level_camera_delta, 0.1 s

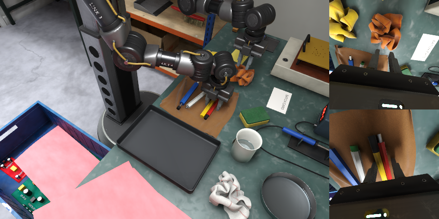R 195 726 586, 0 100 0, 82 0 -57, 39. L 321 632 720, 0 100 0, 82 0 -57, 27. Base. Camera 741, 0 79 61, 100 0 0

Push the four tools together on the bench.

R500500501500500500497 L500500500500500500501 B500500500
